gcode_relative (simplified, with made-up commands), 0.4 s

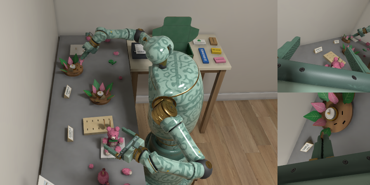R 607 -341 132, 57 20 -80, -42 -76 -50, 2. L 329 424 291, 80 -59 -8, -59 -80 5, 110. Base. Camera 276 1243 1363, -3 -72 -69, -100 -3 7

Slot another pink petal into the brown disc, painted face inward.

T1 G91 G1 X20.7 Y-46.4 Z-40.7 A4.3 B-0.4 C-9.0 S0.0
